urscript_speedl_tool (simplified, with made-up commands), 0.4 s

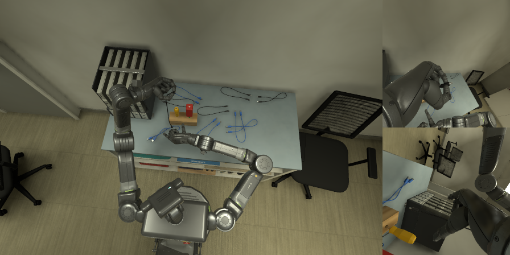R -93 1094 401, -42 39 82, -88 2 -47, 72, tips 15 -12 123, 16 106 124, 6 44 74, -10 40 66, -22 39 60. L -62 752 439, 86 48 -19, -18 -7 -98, 0, tips 16 -35 106, 20 -55 108, 7 -45 63, -10 -43 56, -22 -42 51. Base. Camera 1354, 1 93 36, 100 -1 0

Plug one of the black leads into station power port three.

right: speedl(in_tool([0.018, 0.007, 0.005, 0.02, -0.05, 0.05]), a=5)
right: rq_move(65)
right: set_thumb([0.000, 0.000, 0.000])
right: set_index([0.000, 0.000, 0.000])
right: set_middle([0.000, 0.000, 0.000])
right: set_ring([0.000, 0.000, 0.000])
right: set_little([0.000, 0.000, 0.000])
left: speedl(in_tool([0.000, 0.000, 0.000, 0.00, 0.00, 0.00]), a=5)
left: rq_move(254)
left: set_thumb([0.000, 0.000, 0.000])
left: set_index([0.000, 0.000, 0.000])
left: set_middle([0.000, 0.000, 0.000])
left: set_ring([0.000, 0.000, 0.000])
left: set_little([0.000, 0.000, 0.000])
set_base([0.000, 0.000, 0.000])
